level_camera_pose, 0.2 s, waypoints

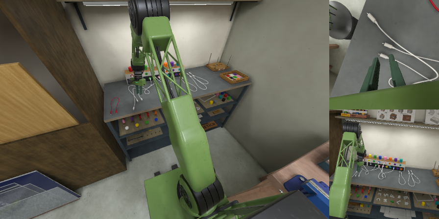R -220 580 770, -6 97 -23, -90 4 42, 24. Base. Camera 647, 0 71 71, 100 0 0
R445645442494597477410504542024 B500500500

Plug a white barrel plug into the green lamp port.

R438650420501591459400499495024
